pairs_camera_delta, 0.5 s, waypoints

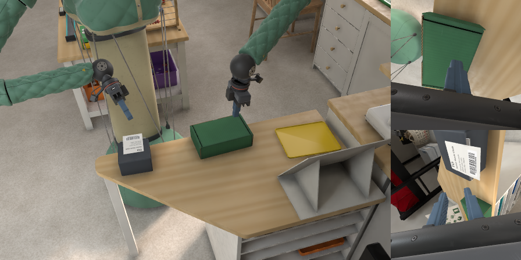R -254 -54 1392, 52 85 -8, -9 14 99, 30. L 154 -64 1389, -4 74 67, 29 65 -70, 0. Camera 1068, -5 -72 -69

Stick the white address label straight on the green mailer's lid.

R: position x=-18 y=+14 z=+23 rotation rx=-8.5 ry=+2.2 rz=+0.5 | L: position x=+0 y=+1 z=+0 grip=+1
